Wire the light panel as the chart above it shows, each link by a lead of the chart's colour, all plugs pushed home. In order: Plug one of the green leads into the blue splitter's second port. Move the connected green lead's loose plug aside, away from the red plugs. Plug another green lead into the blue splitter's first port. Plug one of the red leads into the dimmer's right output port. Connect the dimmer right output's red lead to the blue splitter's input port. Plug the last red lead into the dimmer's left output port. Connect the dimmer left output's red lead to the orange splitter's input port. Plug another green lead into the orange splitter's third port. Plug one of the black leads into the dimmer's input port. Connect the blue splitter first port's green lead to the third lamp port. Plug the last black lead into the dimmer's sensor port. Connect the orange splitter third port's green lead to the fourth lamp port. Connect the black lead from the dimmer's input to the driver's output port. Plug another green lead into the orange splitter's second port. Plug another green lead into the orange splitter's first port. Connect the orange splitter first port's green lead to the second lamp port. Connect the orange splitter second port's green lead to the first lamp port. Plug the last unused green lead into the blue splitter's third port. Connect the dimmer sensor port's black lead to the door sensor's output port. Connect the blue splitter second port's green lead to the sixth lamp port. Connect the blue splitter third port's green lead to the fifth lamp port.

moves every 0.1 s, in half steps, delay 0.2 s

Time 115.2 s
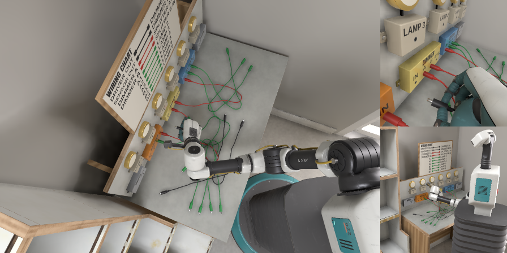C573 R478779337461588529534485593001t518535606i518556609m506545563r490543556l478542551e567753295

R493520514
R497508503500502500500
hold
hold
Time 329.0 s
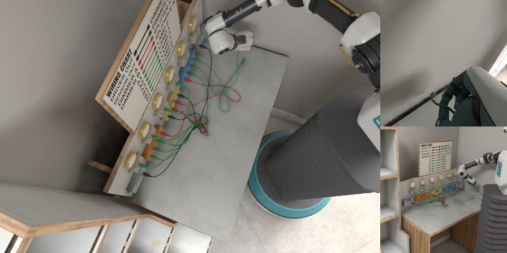C573 R545761427501589546599491514000t517539606i520547607m506545563r490543556l478542551e580680417

hold
hold
hold
hold
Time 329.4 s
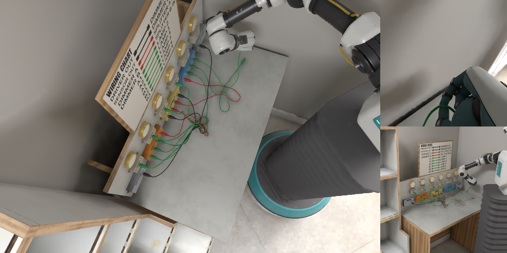C573 R546761427502589546599490513000t517539606i520547607m506545563r490543556l478542551e581680417

hold
hold
hold
hold
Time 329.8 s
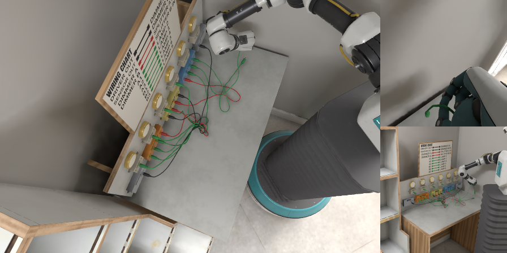C573 R546761427502589546599490513000t517539606i520547607m506545563r490543556l478542551e581680417

hold
hold
R502498500
R505504510
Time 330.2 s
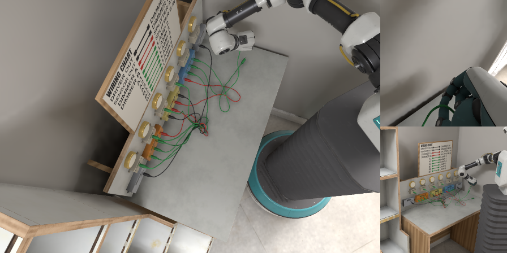C573 R546761427502589546599490513000t517539606i520547607m506545563r490543556l478542551e581680417

R510514519498500500500
R510522523496500500500
R509530515494500501500
R503534492490498503500
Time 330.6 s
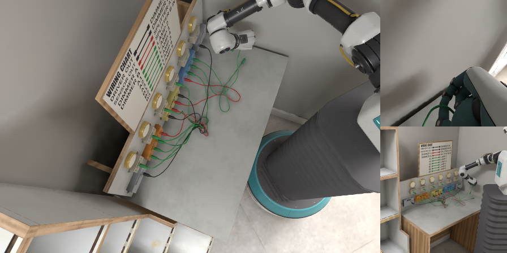C573 R547764430503589545599490513000t517539606i520547607m506545563r490543556l478542551e581681417

R499538468489498507500
R493538450489496509500
R493540442489496511500
R494540440489496511500
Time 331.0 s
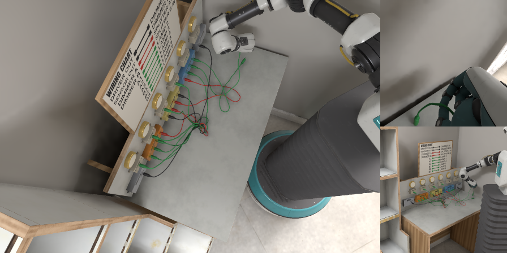C573 R547772426499592540599495515000t517539606i520547607m506545563r490543556l478542551e584687416

R495540444489498511500
R495540446489498509500
R495540446489498509500
R497540450489498507500
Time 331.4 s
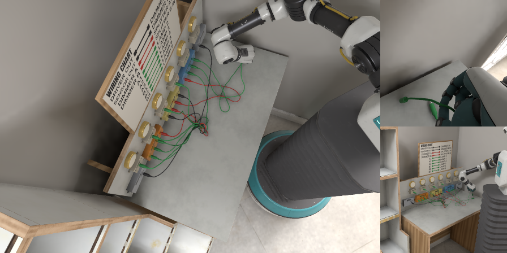C573 R545780416492594533599502517000t517539606i520547607m506545563r490543556l478542551e586696413

R497542452490498503500
R498546456492498497500
R498548460491498493500
R499544464493500491500
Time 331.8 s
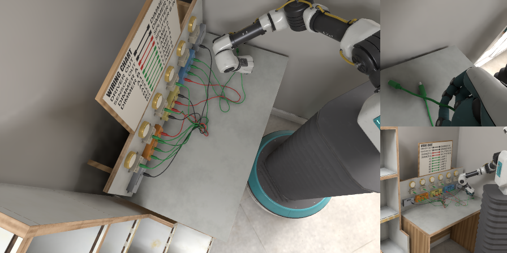C573 R545788407490596526598505518000t517539606i520547607m506545563r490543556l478542551e588705408

R499540470493500493500
R500532476495500494500
R500524484498500496500
R501512490t502506497i501497496m500500503r500499502l500499501
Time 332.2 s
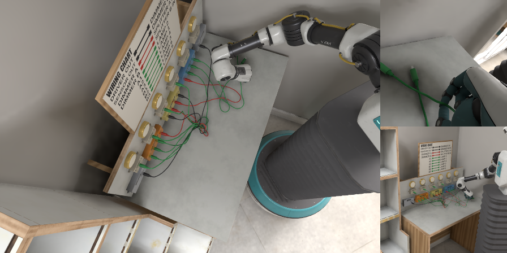C573 R545797401495597522598501518000t517539606i520547607m506545563r490543556l478542551e588714401

Rt501499499i499506499m500499506r500499504l501499503
Rt501494502i498513501m500497509r500497507l501498507
Rt501493502i497512501m500499508r500498508l500498505
Rt500495501m500500506l500499502
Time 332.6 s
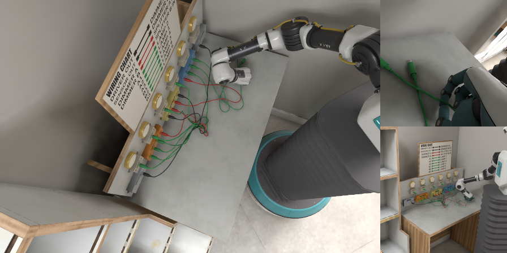C573 R545799400496598522598500518000t517538606i520553606m507543568r490541560l479540554e587716399

Rr500500502l500500502
Rr500500501
Rt500496500i499504500r500500501
Rl500500501
Rt500497500l500500501
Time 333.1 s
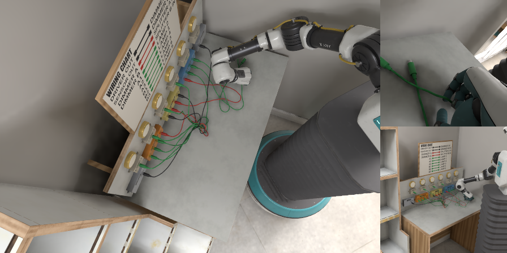C573 R545799400496598522598500518005t517533607i518561607m507543574r490540565l478539558e587716399

hold
R500494498
R500480498
R500466498
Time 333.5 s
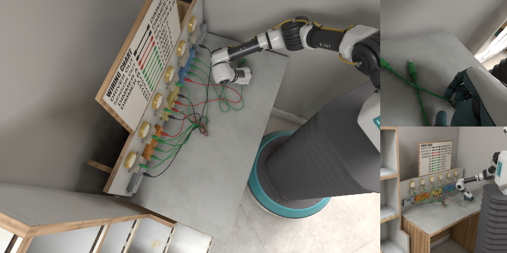C573 R545799400496598522598500518010t517529607i517565608m507543574r490540566l478539559e587716399

R502468498
hold
R502494498
hold
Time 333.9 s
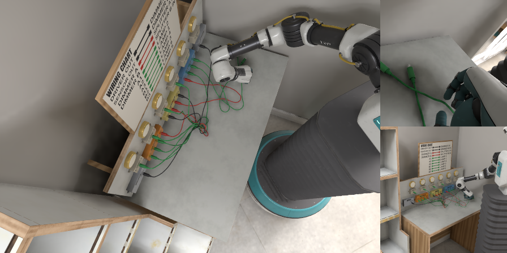C573 R545794400496598522598500518010t517529607i517565608m507543574r490540566l478540559e587713402

hold
hold
hold
R500498498
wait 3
R499490514502504500500
R499484534506510499500
R500482560512518501500
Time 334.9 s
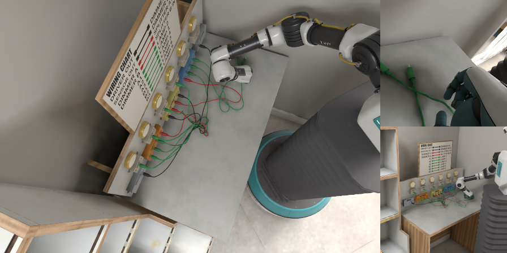C573 R545794400496598522598500518010t517529607i517565608m507543574r490540566l478540559e587713402

R499486572514524501500
R499494576514526501500
R499500570514524501500
R502504558512518501500
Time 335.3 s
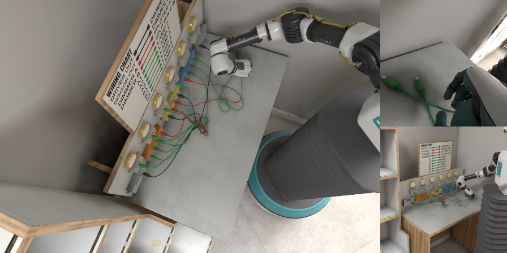C573 R544792411499596529600499506010t517529607i517565608m507543574r490540566l478540559e585709404

R500504542510514501500
R500502522
hold
R500496498
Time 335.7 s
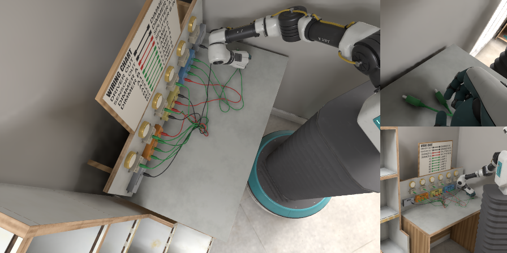C573 R544793422502594535600500494010t517529607i517565608m507543574r490540566l478540559e583709403

hold
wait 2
R504504516496498500500
R505512536492498501500
R507516550490496501500
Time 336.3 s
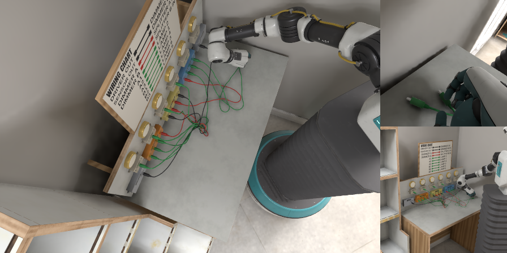C573 R544793423502593536600500494010t517529607i517565608m507543574r490540566l478540559e583708403

R504516546490496501500
R503518530
R501520512
R502520500
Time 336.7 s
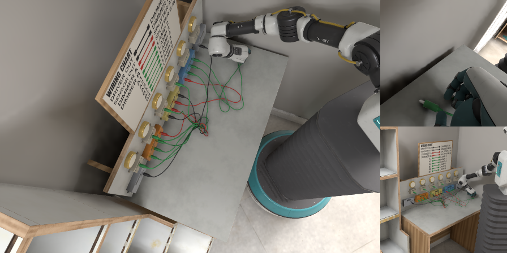C573 R545797431501595530600500496010t517529607i517565608m507543574r490540566l478540559e581708402

R502514496
R502508496500500500500
R500504498
hold
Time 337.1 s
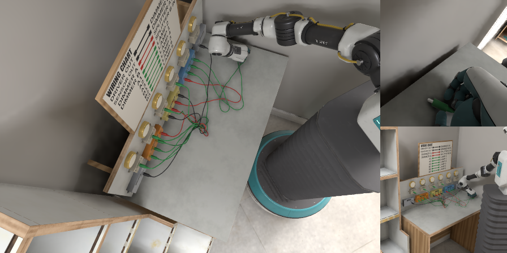C573 R545801432501596529600500496010t517529607i517565608m507543574r490540566l478540559e579710399

hold
hold
hold
Rt500505500i500495500
